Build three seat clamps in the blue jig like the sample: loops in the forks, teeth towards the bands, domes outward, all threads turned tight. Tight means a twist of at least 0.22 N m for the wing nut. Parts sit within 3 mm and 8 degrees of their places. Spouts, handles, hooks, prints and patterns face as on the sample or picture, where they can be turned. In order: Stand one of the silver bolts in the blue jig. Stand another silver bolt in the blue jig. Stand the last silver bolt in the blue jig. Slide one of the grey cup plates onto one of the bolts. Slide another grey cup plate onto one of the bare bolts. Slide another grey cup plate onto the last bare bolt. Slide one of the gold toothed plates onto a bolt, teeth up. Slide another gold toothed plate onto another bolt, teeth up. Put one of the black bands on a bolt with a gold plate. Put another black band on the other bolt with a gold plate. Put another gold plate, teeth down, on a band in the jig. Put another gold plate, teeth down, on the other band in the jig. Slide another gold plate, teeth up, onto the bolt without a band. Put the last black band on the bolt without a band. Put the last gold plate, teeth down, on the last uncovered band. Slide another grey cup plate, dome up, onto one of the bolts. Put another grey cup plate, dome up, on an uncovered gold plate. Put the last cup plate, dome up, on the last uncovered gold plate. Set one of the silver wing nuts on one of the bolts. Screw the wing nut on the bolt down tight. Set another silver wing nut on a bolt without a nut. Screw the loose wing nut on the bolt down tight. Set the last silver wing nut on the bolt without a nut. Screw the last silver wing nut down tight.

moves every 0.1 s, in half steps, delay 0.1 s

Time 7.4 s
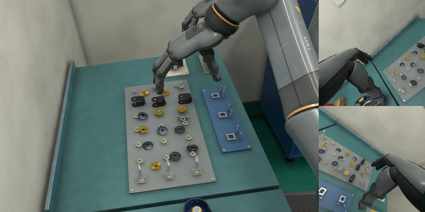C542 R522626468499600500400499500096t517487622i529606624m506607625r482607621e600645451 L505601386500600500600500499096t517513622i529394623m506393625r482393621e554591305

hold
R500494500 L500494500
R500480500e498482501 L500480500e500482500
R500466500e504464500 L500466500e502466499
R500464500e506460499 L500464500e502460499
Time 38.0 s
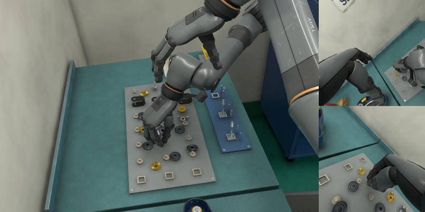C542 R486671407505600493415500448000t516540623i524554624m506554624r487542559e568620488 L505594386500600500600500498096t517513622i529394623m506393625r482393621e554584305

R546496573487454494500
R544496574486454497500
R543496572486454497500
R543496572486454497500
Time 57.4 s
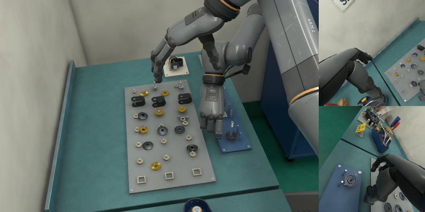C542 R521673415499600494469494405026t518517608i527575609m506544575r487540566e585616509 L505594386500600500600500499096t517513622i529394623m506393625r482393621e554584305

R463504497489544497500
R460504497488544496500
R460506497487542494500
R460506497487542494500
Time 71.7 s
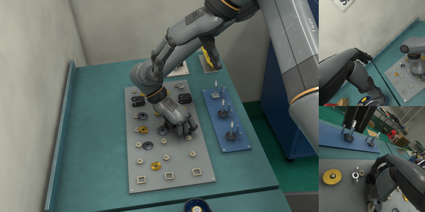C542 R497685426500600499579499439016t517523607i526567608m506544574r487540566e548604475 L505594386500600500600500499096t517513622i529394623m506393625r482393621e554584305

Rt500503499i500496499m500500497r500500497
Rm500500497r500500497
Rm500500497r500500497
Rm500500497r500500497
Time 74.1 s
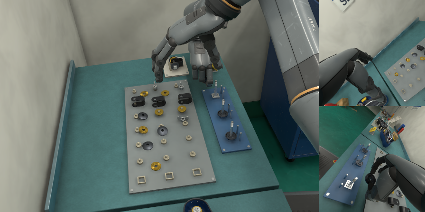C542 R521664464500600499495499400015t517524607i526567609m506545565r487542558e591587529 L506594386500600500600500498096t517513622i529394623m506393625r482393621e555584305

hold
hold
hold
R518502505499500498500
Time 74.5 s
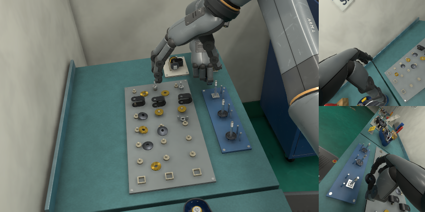C542 R522664465500600499494499400015t517524607i526567609m506545565r487542558e592585530 L505594386500600500600500499096t517513622i529394623m506393625r482393621e555584305

R533506508498500497500
R537510510
R533512508498500497500
R518510503
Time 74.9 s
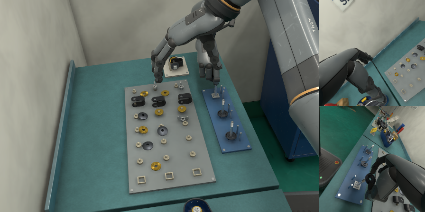C542 R529666466502600498494498400015t517524607i526567609m506545565r487542558e597582532 L506594386500600500600500499096t517513622i529394623m506393625r482393621e555584305

R504508500
R498506497
R498504497
R499504498
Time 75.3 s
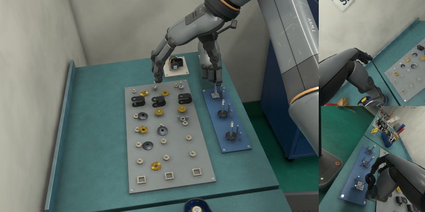C542 R529668466502600497494497400015t517524607i526567609m506545565r487542558e596583532 L505594386500600500600500499096t517513622i529394623m506393625r482393621e555584305

R500504500
R500504500
R500504500
hold
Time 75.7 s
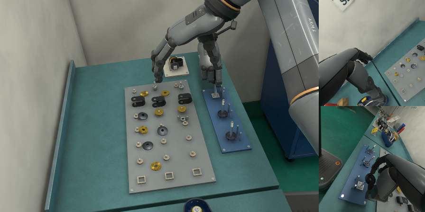C542 R529669466502600497494497400015t517524607i526567609m506545565r487542558e596584532 L505594386500600500600500499096t517513622i529394623m506393625r482393621e555584305

hold
hold
R500508500501500497500
R497516499502500492500
R494520499
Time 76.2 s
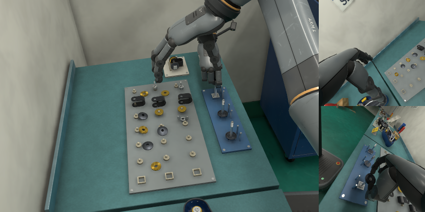C542 R529670466505600498494498400015t517524607i526567609m506545565r487542558e595586531 L506594386500600500600500499096t517513622i529394623m506393625r482393621e554584305

R496520500500500496500t502501500i500495498
R501528502500500500500
R503534501
R504536500500500504500
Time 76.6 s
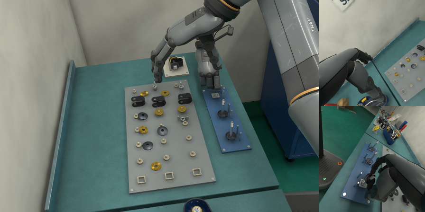C542 R529676466506600498494498400015t518524608i526566609m506545565r487542558e594590529 L505594386500600500600500499096t517513622i529394623m506393625r482393621e555584305

R504532500499500506500
R503526501499500506500
R502518499500500504500t500502498
R502512499
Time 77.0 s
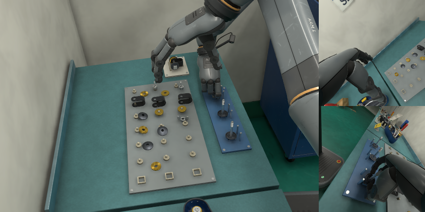C542 R529682466503600498494498400015t518524608i526566609m506545565r487542558e595593528 L505594386500600500600500499096t517513622i529394623m506393625r482393621e555584305

R500506500
hold
R500500500
R500500500
hold
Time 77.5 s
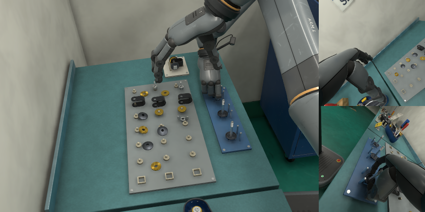C542 R529683466502600498494498400015t518524608i526567609m506545565r487542558e595593528 L505594386500600500600500499096t517513622i529394623m506393625r482393621e555584305

Rt500502499i500497499
R500500500t500501500i500499500
Rt500499500i500501500
Rt500498500
Rt500497500i500502500
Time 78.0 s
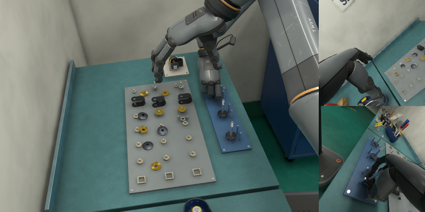C542 R529683466502600498494498400015t518524608i526567609m506545565r487542558e595593528 L505594386500600500600500499096t517513622i529394623m506393625r482393621e555584305

Rt500493500i501508500m500499504r500499503
Rt500495500m500499507r500499505
Rt499497500m500499507r500499506
Rm500500505r500499505
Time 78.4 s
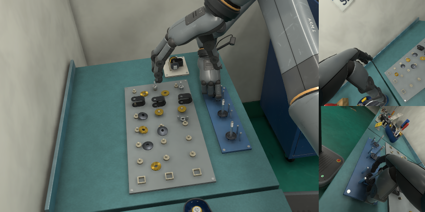C542 R529683466502600498494498400025t518517608i526574609m506543570r487541562e595593528 L505594386500600500600500499096t517513622i529394623m506393625r482393621e555584305

hold
R500496500m500501502r500500502
R500480500
R494464499m500500501e496474509
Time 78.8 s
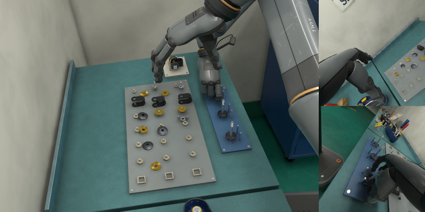C542 R529683466502600498494498400026t517517608i527575609m506544574r487540566e595593528 L505594386500600500600500499096t517513622i529394623m506393625r482393621e555584305

R473456495
R448456485
R433472457500502500500
R428490430500504500500
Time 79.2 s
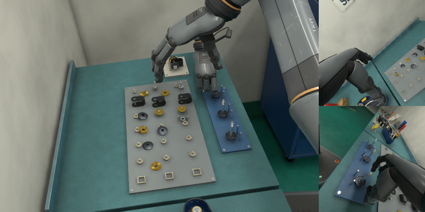C542 R524674465502600498494498400026t517517608i527575609m506544575r487540567e592590529 L506594386500600500600500499096t517513622i529394623m506393625r482393621e554584305

R430500411501506502500
R433502408499506503500
R437504407499506503500
R438504409501506502500
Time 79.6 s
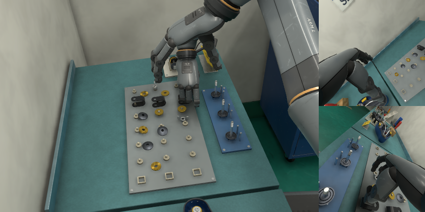C542 R507673445502600497490498401026t517517608i527575609m506544575r487540567e575601516 L505594386500600500600500499096t517513622i529394623m506393625r482393621e554584305

R438504409501506502500
R435504408500508504500
R435506408500508504500e441512424
R437506407499506503500
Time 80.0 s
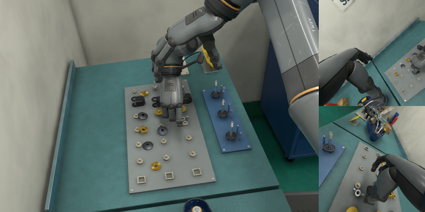C542 R493674426501600498485498401026t517517608i527575609m506544575r487540567e562606500 L505594386500600500600500499096t517513622i529394623m506393625r482393621e554584305

R435504408499506503500
R435504408501506502500
R438504412501506502500
R444504417499504503500
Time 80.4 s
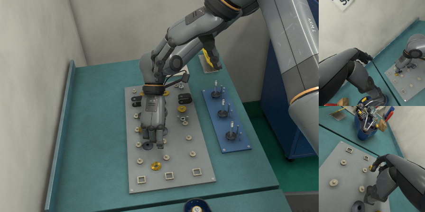C542 R481675408501600498481499402026t517517608i527575609m506544575r487540567e553606484 L505594386500600500600500499096t517513622i529394623m506393625r482393621e554584305

R454502434
R468502456499502503500
R484502479
hold
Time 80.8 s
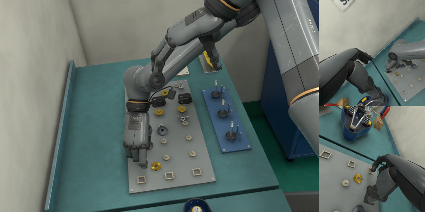C542 R471676394500600499480499402026t517517608i527575609m506544575r487540567e546603464 L505594385500600500600500499096t517513622i529394623m506393625r482393621e554584305

hold
hold
R513512499t500502500i500498500
R527524497t500503499m500500499r500500499
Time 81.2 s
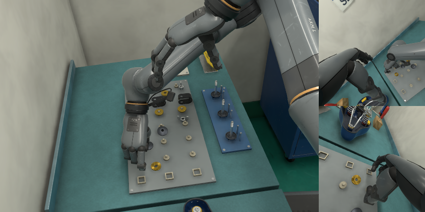C542 R471676393499600498479498402026t517517608i527575609m506544575r487540567e547603463 L505594386500600500600500498096t517513622i529394623m506393625r482393621e554584305

R533534500t500502500m500501500r500500501
R532536499t500502500i500498500m500500499r500500499
R521534499t500501500i500499500m500500501r500500501
R509528499
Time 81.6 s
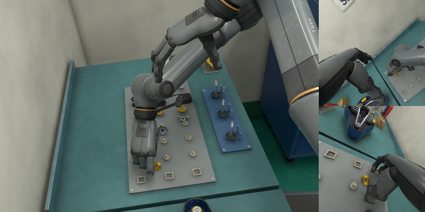C542 R477683393499600498479498402022t517520608i526573609m506544574r487540566e550608466 L506594386500600500600500499096t517513622i529394623m506393625r482393621e554584305

R500516500t500499500
Rt500499500
hold
hold
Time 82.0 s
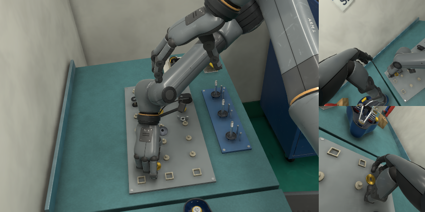C542 R478686393499600498479498402022t518520607i526572609m506544575r487540567e550608464 L506594386500600500600500499096t517513622i529394623m506393625r482393621e554584305

R500502500t500504500i500495500
hold
Ri500495500
Rt500503500i500495500
Ri500495500
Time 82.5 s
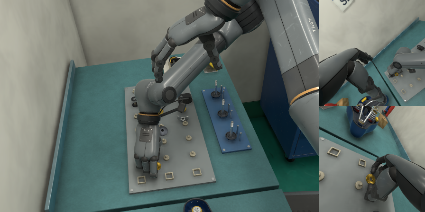C542 R478686393499600498479498402016t518523607i526567609m506544575r487540567e550608464 L506594386500600500600500499096t517513622i529394623m506393625r482393621e554584305

Rt500500501i500500501
Rt500501500i500499499m500500499r500500499
Rt500502499i500498498m500500497r500500497
hold
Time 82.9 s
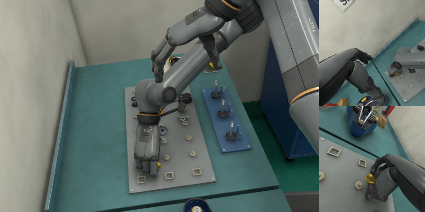C542 R478686393499600498479498402014t517524607i526565609m506544575r487540567e550608464 L506594386500600500600500499096t517513622i529394623m506393625r482393621e554584305

Rt500503500i499496499m500500497r500500497
Rm500500497r500500497
Rm500500497r500500497
Rt501502499m500500497r500500497
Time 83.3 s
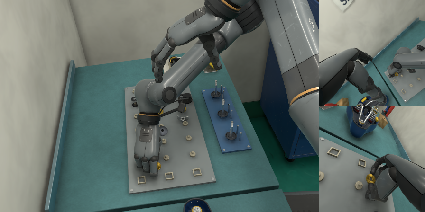C542 R478686393499600498479498402013t517525607i526565609m506544571r487540563e550608464 L506594386500600500600500499096t517513622i529394623m506393625r482393621e554584305

Rm500500497r500500497
R500500500
R500498500m500500497r500501498
R498496501
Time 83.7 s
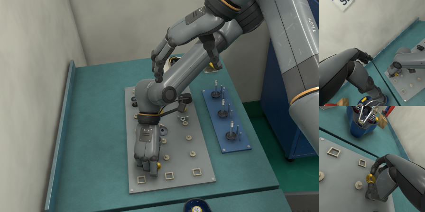C542 R478685393499600498479498402012t517526607i526565609m506544567r487540559e550608465 L506594386500600500600500499096t517513622i529394623m506393625r482393621e554584305

R498490501
R500482500
R512472504e498494534
R529464512
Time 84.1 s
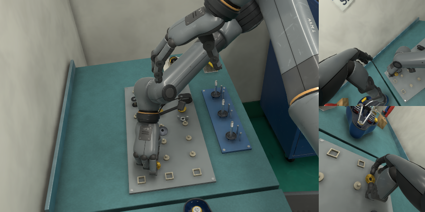C542 R477684393499600498479498402012t518526607i526565609m506544565r487541558e550608466 L505594386500600500600500499096t517513622i529394623m506393625r482393621e554584305

R554464525500496500500
R580468537499494498500
R595470542499492498500
R599470544500490500500
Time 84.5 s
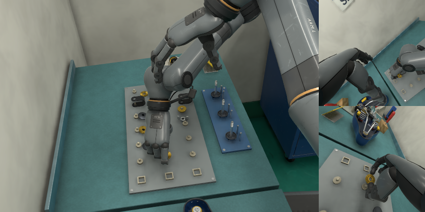C542 R491676399499600498482498402012t518526607i526565609m506544565r487541558e557609488 L505594386500600500600500499096t517513622i529394623m506393625r482393621e555584305

R598470543500490500500
R598470543501490497500
R597472541501492497500
R592472541501492497500
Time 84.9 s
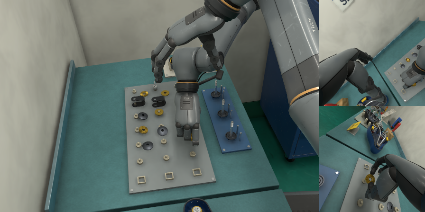C542 R512669408499600498489498401012t518526607i526565609m506544565r487541558e568608505 L505594386500600500600500498096t517513622i529394623m506393625r482393621e555584305

R579476536499494498500
R556482526500496500500
R533490515
R513496506501498497500
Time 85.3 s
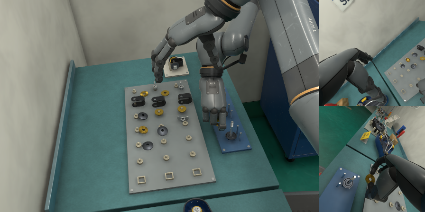C542 R526665415498600498492498400012t518526607i526565609m506544565r487541558e576605514 L506594386500600500600500498096t517513622i529394623m506393625r482393621e555584305

hold
hold
hold
R517504504502500496500
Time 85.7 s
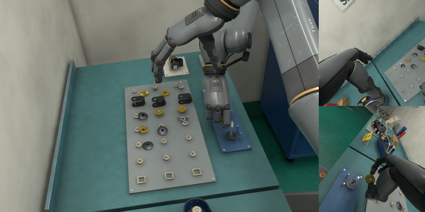C542 R527664415500600498493498400012t518526607i526565609m506544565r487541558e576604514 L505594386500600500600500499096t517513622i529394623m506393625r482393621e555584305

R532506506504500491500
R535510507504500488500
R529510505505500490500
R518510503
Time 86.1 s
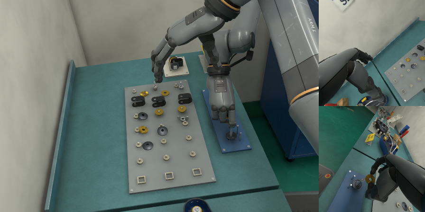C542 R533666416506600501493501400012t518526607i526565609m506544565r487541558e577604515 L506594386500600500600500499096t517513622i529394623m506393625r482393621e555584305

R506508499
R499506498
R499506498
R499504498
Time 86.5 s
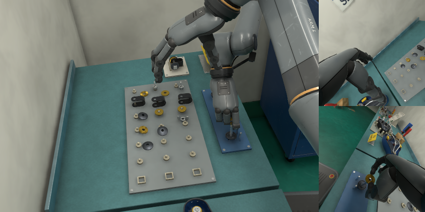C542 R535668416507600502493502400012t518526607i526565609m506544565r487541558e577605515 L505594386500600500600500499096t517513622i529394623m506393625r482393621e555584305

R499504498
R500504500
hold
R501502502
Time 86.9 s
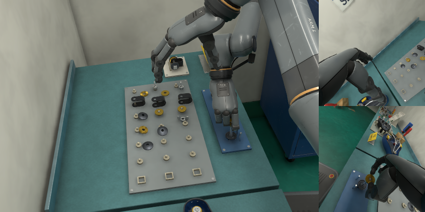C542 R535669416507600502493502400012t518526607i526565609m506544565r487541558e577605514 L505594386500600500600500499096t517513622i529394623m506393625r482393621e555584305

hold
hold
hold
R499508498501500494500
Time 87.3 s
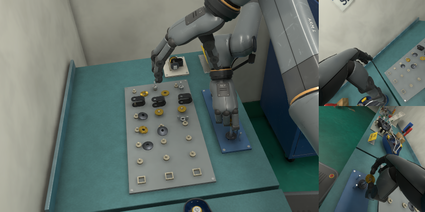C542 R535669416507600502493502400012t518526607i526565609m506544565r487541558e577605514 L505594386500600500600500499096t517513622i529394623m506393625r482393621e555584305

R496516498502500492500
R494520499500500493500e487500491
R497520499500500496500
R500524500
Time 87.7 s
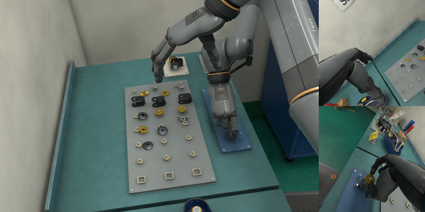C542 R534672416512599502493503400012t518526607i526565609m506544565r487541558e576606513 L505594386500600500600500499096t517513622i529394623m506393625r482393621e555584305

R503528501499500503500
R503528501499500506500
R503526501499500506500
R503522501500500504500
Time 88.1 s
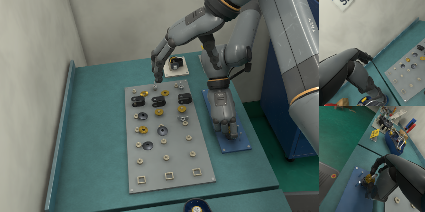C542 R534678416510599502493503400012t518526607i526565609m506544565r487541558e577608512 L506594386500600500600500499096t517513622i529394623m506393625r482393621e555584305

R503518501500500504500
R502512499
R500508500
hold
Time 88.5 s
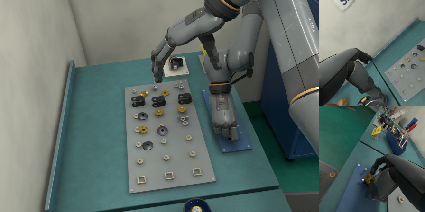C542 R535682416508600502493502400012t518526607i526565609m506544565r487541558e578609511 L505594386500600500600500499096t517513622i529394623m506393625r482393621e555584305

hold
hold
Ri500498499
Rt499500500i500499500
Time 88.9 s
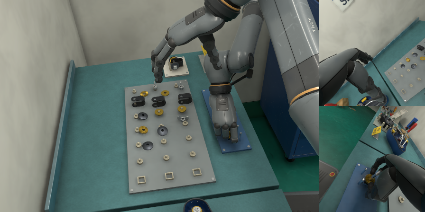C542 R535682416508600502493502400012t518526607i526565609m506544565r487541558e578609511 L505594386500600500600500499096t517513622i529394623m506393625r482393621e555584305

Rt500499500i500501500
Rt500498500i500502500
Rt500497500i500504500m500500501
Rt500494500i501507500m500499505r500499504
